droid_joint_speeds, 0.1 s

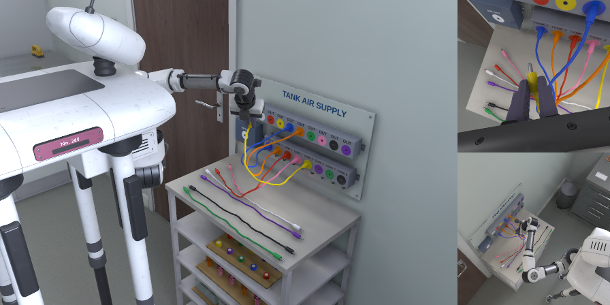R joints -64 110 71 121 -86 -95 -89, 712 42 311, 45 26 -86, 50 -87 0, 13. Torso joints 659. Base. Camera -256 -932 924, 59 66 -47, 75 -66 0

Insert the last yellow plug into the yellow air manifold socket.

[0.12, -0.18, 0.08, -0.34, 0.16, 0.29, 0.92, 1.00, 0.008, 0.000, 0.000, 0.00]
